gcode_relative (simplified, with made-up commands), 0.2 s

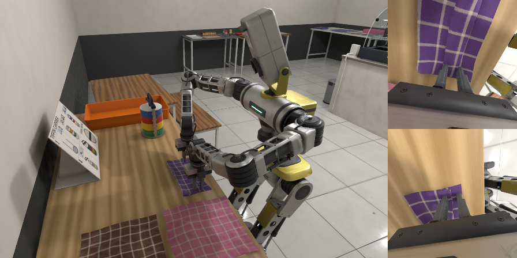R 347 -213 14, 1 0 -100, -100 -1 -1, 22. L 369 0 15, 0 0 -100, -100 -2 0, 22. Base. Camera 673 785 760, -30 -83 -48, -94 34 0

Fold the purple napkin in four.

T1 G91 G1 X-2.8 Y0.3 Z-0.3
T2 G91 G1 X-3.7 Y-0.4 Z-0.2
